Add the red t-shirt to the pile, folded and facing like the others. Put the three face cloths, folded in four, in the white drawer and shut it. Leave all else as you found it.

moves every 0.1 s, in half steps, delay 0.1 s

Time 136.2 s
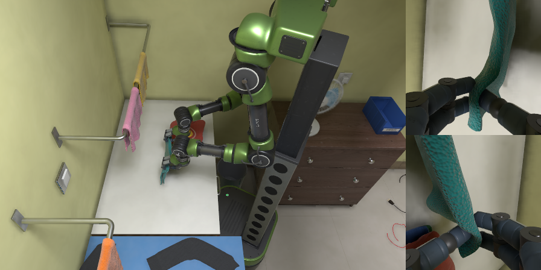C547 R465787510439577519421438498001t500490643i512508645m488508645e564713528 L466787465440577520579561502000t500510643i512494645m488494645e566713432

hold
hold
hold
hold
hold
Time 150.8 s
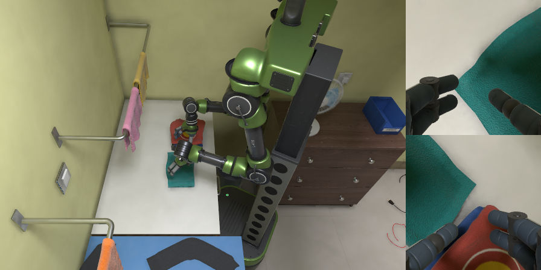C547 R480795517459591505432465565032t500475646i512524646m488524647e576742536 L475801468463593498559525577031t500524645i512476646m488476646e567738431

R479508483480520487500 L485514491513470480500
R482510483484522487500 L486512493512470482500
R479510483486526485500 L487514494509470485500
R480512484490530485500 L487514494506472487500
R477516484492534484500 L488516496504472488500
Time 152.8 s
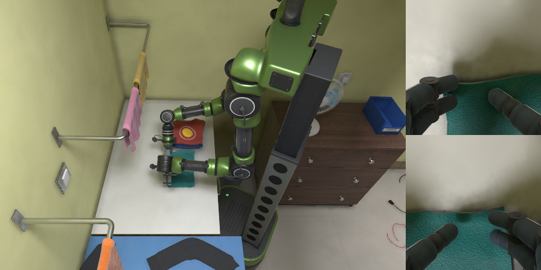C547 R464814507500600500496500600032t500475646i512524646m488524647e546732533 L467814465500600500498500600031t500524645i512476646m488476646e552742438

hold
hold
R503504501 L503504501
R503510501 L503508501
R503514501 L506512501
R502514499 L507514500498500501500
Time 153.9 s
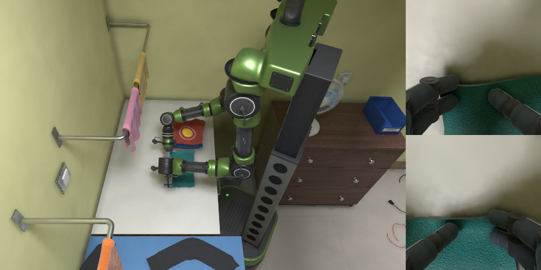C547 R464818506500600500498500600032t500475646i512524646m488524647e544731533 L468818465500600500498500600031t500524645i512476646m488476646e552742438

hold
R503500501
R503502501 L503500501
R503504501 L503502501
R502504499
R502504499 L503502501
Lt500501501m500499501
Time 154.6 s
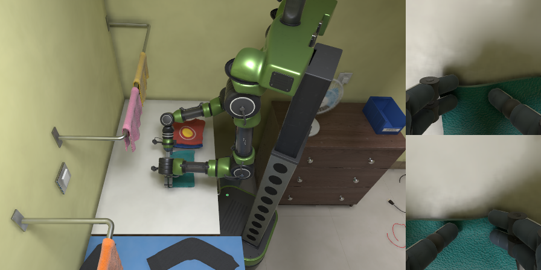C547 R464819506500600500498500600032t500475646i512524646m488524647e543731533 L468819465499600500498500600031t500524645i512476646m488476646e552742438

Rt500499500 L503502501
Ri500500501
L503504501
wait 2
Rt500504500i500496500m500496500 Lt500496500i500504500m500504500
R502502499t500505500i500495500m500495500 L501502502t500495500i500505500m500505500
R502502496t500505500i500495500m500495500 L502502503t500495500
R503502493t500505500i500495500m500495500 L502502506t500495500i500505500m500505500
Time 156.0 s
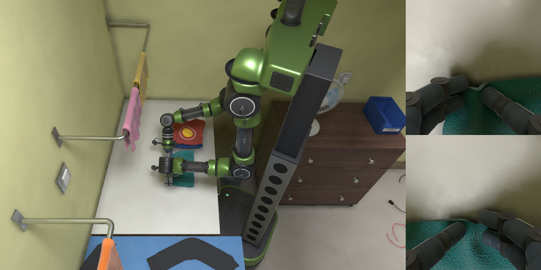C547 R464819505500600500498500600012t500484646i512513647m488514647e543731532 L468819467500600500498500600013t500516646i512487647m488483647e552742438

R503504493t500507499i500495500m500495500 L502502506i500505500m500501500
R503502493t500507499i500495500m500495500 L503504508i500505500
R503502493i500495500m500494500 L501502509i500505500
Rt500505500i500495500m500494500 L501502509i500505500
R502504496t500506500i500494500m500494500 L502502506500500500500i500505500
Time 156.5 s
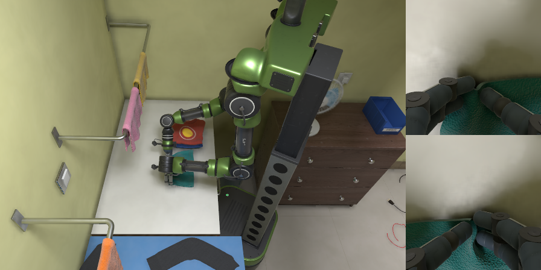C547 R464819503500600500498500600002t500490646i512508647m488509647e543731532 L468819468500600499498501600010t500515645i512494647m488482647e551742438

R503504498t500501499i500494499m500493499 Lt500500501i500506500
R503504498t500504498i500497498m500496498 Lt500495498i500504498m500506498
Rt500514494i500489495m500489495 Lt500484493i500511494m500514495
Rt500524488i500483491m500483491 Lt500476487i500517489m500521491
R503502501t500529483i500477488m500477488 Lt500475487i500519489m500521491
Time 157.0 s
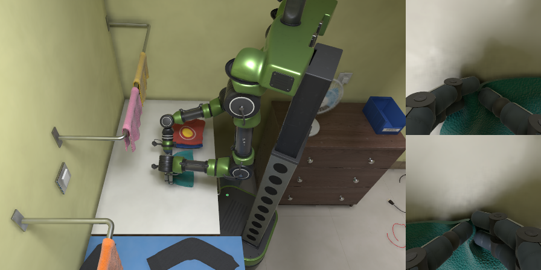C547 R464819503500600500498500600000t500492646i512506647m488507647e543731531 L468819469500600499498501600001t500511643i512497646m488489645e551742437

Lm500516493
Lt500479489
Ri500479489
hold
R504500502 L503498501
R506496501 L503494501
R508490502 L506488501
R511482502 L509482499
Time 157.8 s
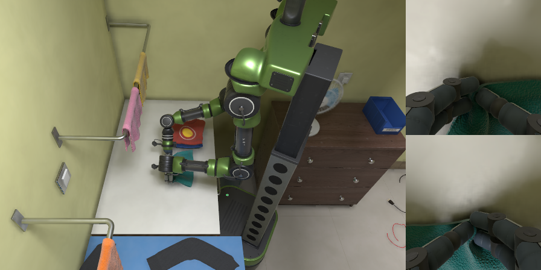C547 R464819503500600500498500600000t500492646i512505647m488507647e543731531 L468819469500600500498500600000t500511643i512497646m488492644e551742437

R513476501 L512474500502500499500
R516470502 L516470499
R517468501 L520468501
R523468502500498500500 L520466501
R523466502 L523466502
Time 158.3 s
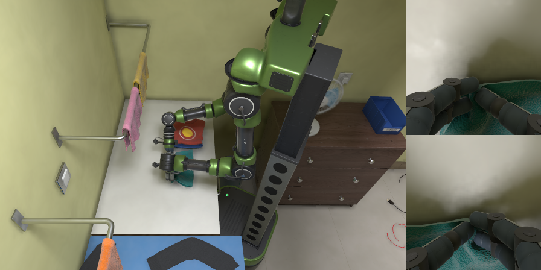C547 R467814503500600500498500600000t500492646i512505647m488507647e549734532 L470813469500600500497500600000t500511643i512497646m488492644e555742437

R525468503 L524468501
R527468501 L526468500
R529470500 L526468500
R529470500 L529470500
R529472500 L530472502
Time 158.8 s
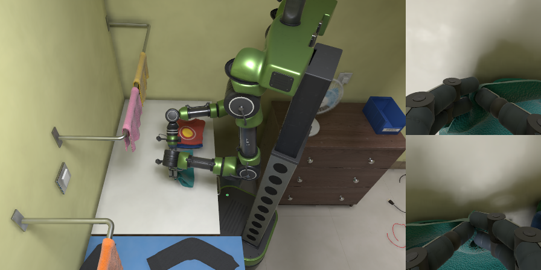C547 R471808503500600500497500600000t500492646i512505647m488507647e555736533 L474807469500600500498500600000t500511643i512497646m488492644e559741436

R530472502 L530474502
R530476502 L532476501
R532476501 L532476501
R532478501 L533478500
R534480501 L533478500
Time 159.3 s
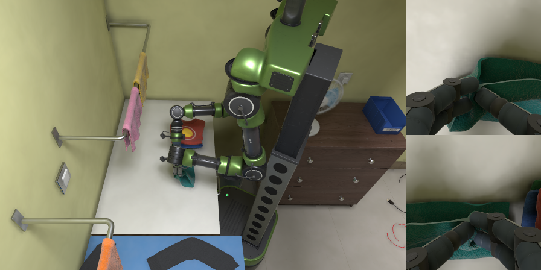C547 R477802503500600500497500600000t500492646i512505647m488507647e561739533 L480802469500600500498500600000t500511643i512497646m488492644e565739434

R534480501 L533480500
R537482502 L536480500
R536482500 L537482502
R536484500 L537484502
R534486501 L533486500
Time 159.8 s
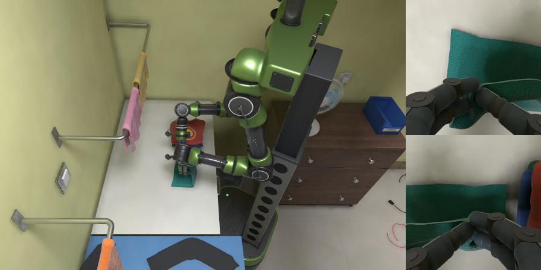C547 R484798504500600500497500600000t500492646i512505647m488507647e570741534 L488798469500600500498500600000t500511643i512497646m488492644e572737432

R530488502 L529490500
R523492502 L523492499
R517494501 L517494501
hold
hold
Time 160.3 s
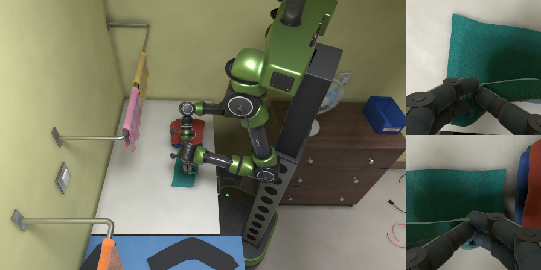C547 R489797504500600500497500600000t500492646i512505647m488507647e573742535 L492796469500600500498500600000t500511643i512497646m488492644e576735430

hold
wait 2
R503504501 L504504499
R504508499 L506508498
R507514500 L509514499
R509518499500502500500 L509518499
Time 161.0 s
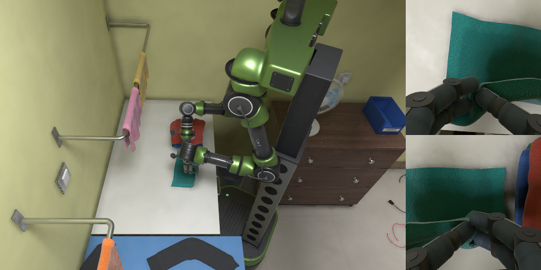C547 R489797504500600500497500600000t500492646i512505647m488507647e574742535 L493797469500600500498500600000t500511643i512497646m488492644e576735430

R509522499 L509522499498500501500
R506524498 L506524498
R502524499 L502524499
R497524499 L494524499
R490522499 L488522500
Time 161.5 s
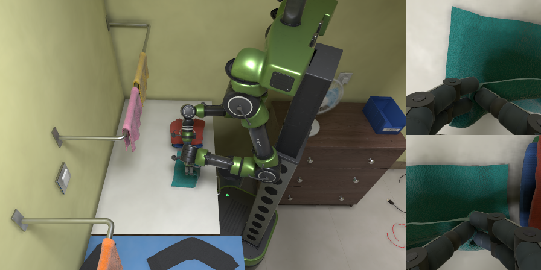C547 R490802503500600500498500600000t500492646i512505647m488507647e575742535 L494802469500600500498500600000t500511643i512497646m488492644e576735429

R484520501 L483520499
R477518501 L478520500
R474518500 L473518499
R473518499 L473518499
R474518500 L473518499
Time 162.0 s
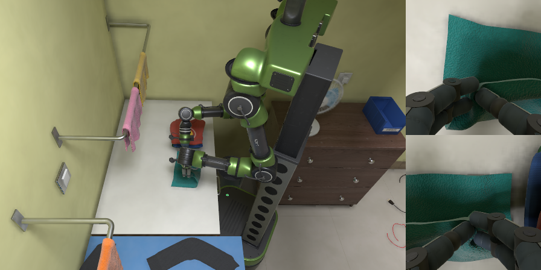C547 R487806503500600500498500600000t500492646i512505647m488507647e571741535 L490806469500600500498500600000t500511643i512497646m488492644e573736431

R474518500 L476520499
R477520501 L477520498
R478520500 L478520500
R480520499 L480520499
R480520499 L480520499
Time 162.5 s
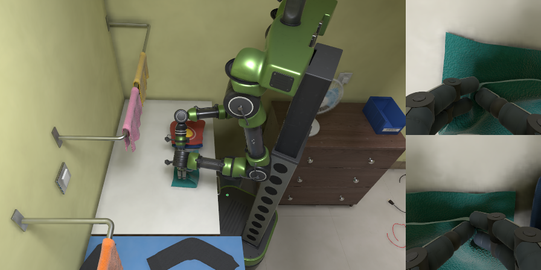C547 R481810503500600500498500600000t500492646i512505647m488507647e564740534 L484810469500600500498500600000t500511643i512497646m488492644e567739433

R481520500 L480520499
R481522500 L480520499
R481520500 L480520499
R484520501 L481518500
R486518500 L486518500
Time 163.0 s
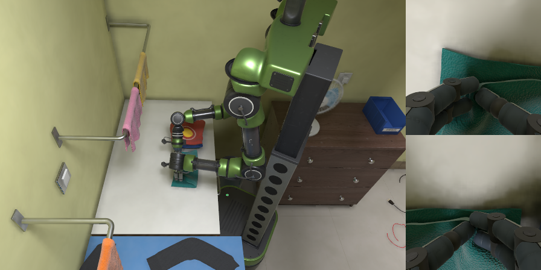C547 R477814503500600500498500600000t500492646i512505647m488507647e559738533 L480814469500600500498500600000t500511643i512497646m488492644e563740435

R488512500 L488514500
R493510500 L493510500
hold
L500502500
hold
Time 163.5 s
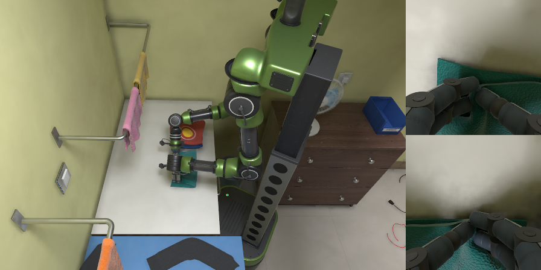C547 R474817503500600500498500600000t500492646i512505647m488507647e556737533 L477817469500600500498500600000t500511643i512497646m488492644e560741435

hold
L496500501
R503500501 L490500499
R503502501 L487500499
R504502499 L486502500
R504502499501498502500 L486502500
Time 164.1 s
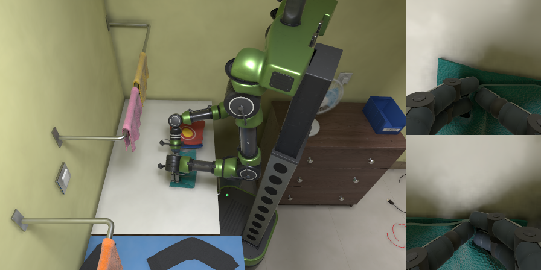C547 R474817503500600500498500600000t500492646i512505647m488507647e556737533 L476817469500600500498500600000t500511643i512497646m488492644e559741436

L486502500501500502500
hold
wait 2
R503500501
hold
hold
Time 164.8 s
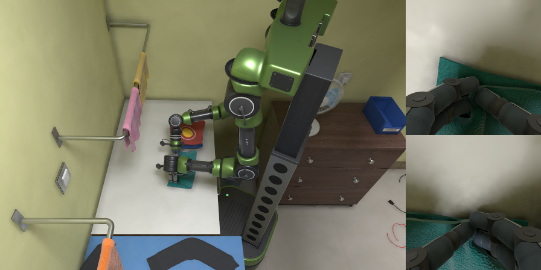C547 R475818503500600500497500600000t500492646i512505647m488507647e556737533 L473818469499600500498500600000t500511643i512497646m488492644e557741436

R502500503t500523486i500483491m500482490 L502500499t500482491i500515492m500510496
Rt500506494i500499496m500497496 L502500496t500497498i500499498m500497500
R502500506t500486499i500517500m500515499 L503500493t500514501i500480500m500483502
R502500506t500479500i500523500m500522500 L502500492t500520502i500475500m500479502
R502500506t500476502i500522501m500522501 L502498492t500522503i500475501m500481502
R502498506t500482501i500512501m500512501 L502498492t500516502i500487501m500490501
R502498506t500488500i500504500m500504500 L503498493t500511500m500497500
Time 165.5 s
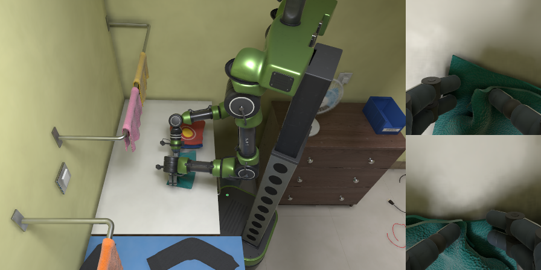C547 R475818504500600500497500600039t500471645i512527646m488527646e556737533 L473818467499600500498500600041t500530645i512472646m488471647e557741437

R503498508 L503500493t500507500
R503500508t500503500i500497500m500497500 L503500493t500503500
Rt500515498i500492499m500492499 L502500492t500500501
R502500506t500524494i500485496m500485496 L502500492t500498500
R502500506t500524492i500483495m500483495 L502498492t500496500
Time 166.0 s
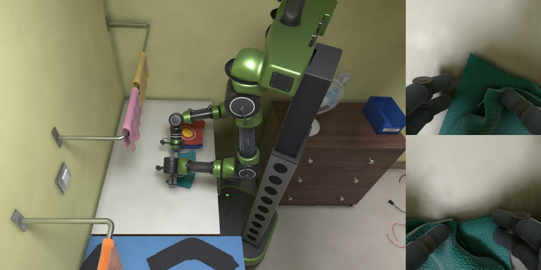C547 R475818505500600500497500600040t500469645i512526646m488526646e557737533 L473818466499600500498500600051t500538646i512470647m488470646e557741437

R502498506t500492503i500508502m500507502 L503498493t500495500
R502498506t500485505 L503498493t500495500
R502498506t500485505i500513503m500513503 L502500492t500496500
R502498506t500494501 L502500492t500496500
Rt500496501
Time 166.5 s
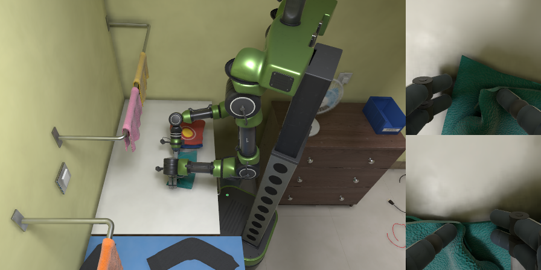C547 R475818507500600500497500600037t500473645i512527647m488526647e557737534 L473818464499600500498500600046t500533646i512470647m488470646e558741437

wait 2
R503500501
hold
R503498501 L502496499t500499500i500502500m500501500
R502492499 L502492499t500498500
R500486500 L502486499
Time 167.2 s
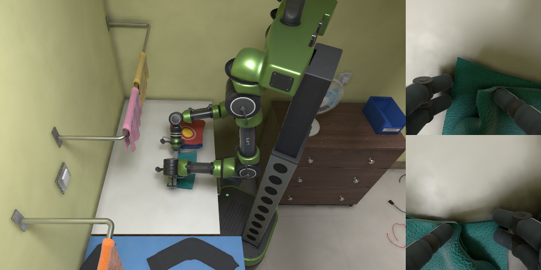C547 R475818507500600500497500600042t500470646i512528647m488528647e557737534 L473817464499600500498500600042t500530646i512471647m488471646e558741438

R500478500 L500478500
R500470500t500501500 L500470500t500500499
R500464500 L500464500499500498500t500501500
R500460500 L500460500
R500458500 L498458501
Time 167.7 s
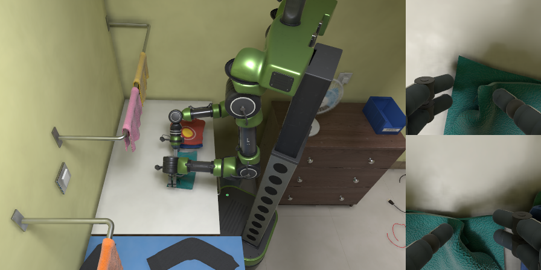C547 R474812507499600500497500600041t500470646i512528647m488528647e558738534 L473812463500600500498500600041t500529646i512471647m488471646e558741438

R500458500 L498458501
R498458501 L498458501
R498458501 L500460500
R498462501500502500500 L500462500
R500468500 L500468500
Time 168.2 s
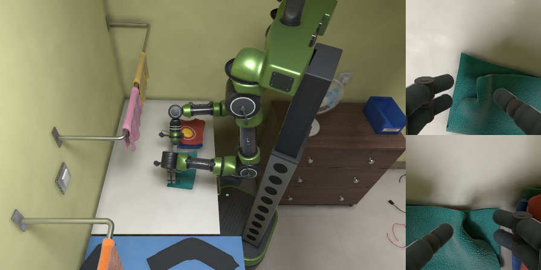C547 R474804507499600500497500600041t500470646i512528647m488528647e559738534 L472804464500600500498500600041t500530646i512471647m488471646e559741438

R500474500 L500474500
R500482500 L501482502
hold
hold
hold
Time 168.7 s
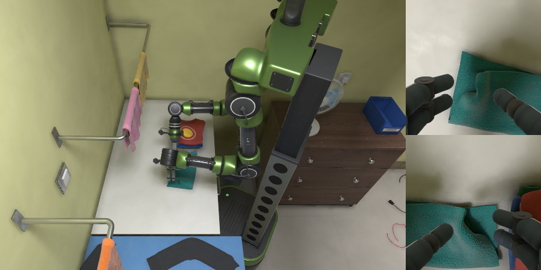C547 R473800507500600500498500600041t500470646i512528647m488528647e559738534 L472800464500600500498500600041t500530646i512471647m488471646e558741438

hold
R503494501 L502494499
R503484501e497484499 L502484499e498486501
R503468501e497466499 L502468499e498468501
R502450499e497450499 L503450501e497452499
R502434499e497444499 L503436501e498446501
R502432499e497444499 L503432501e498444501
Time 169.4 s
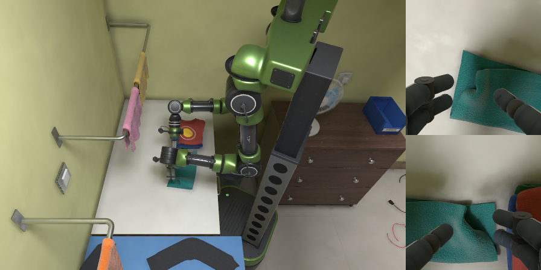C547 R473796507500600500498500600041t500470646i512528647m488528647e559734534 L472796464500600500497500600041t500530646i512471647m488471646e558737438

R503436501e497444499 L503436501e498444501
R503442501e497444499 L503440501e498444501
R503444501e497444499 L503444501e498444501
R503442501e497444499 L503442501e498444501
R503444501e497444499 L503444501e498444501
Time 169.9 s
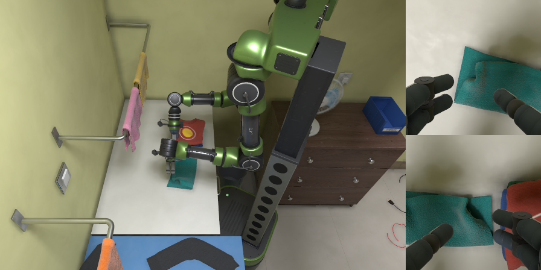C547 R473783507500600500498500600041t500470646i512528647m488528647e559723534 L472783464500600500498500600041t500530646i512471647m488471646e558726438

R503448501e497444499 L503448501e498444501
R503460501e497446499 L503460501e497448499
hold
hold
hold
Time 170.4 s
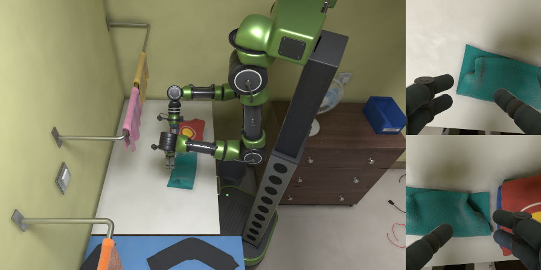C547 R473774507500600500498500600041t500470646i512528647m488528647e559712534 L472774464500600500498500600041t500530646i512471647m488471646e558715438

hold
B499500501
B492501505
B480504511
R508496497500500500500 B467506519
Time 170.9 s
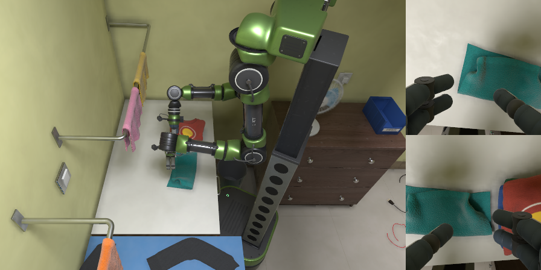C547 R475775504500600500496500600041t500470646i512528647m488528647e561712531 L474774461501600499496501600041t500530646i512471647m488471646e562715435

B455507526
B446508532
B440509535
L502498499 B437510537
R497500504 B438509537
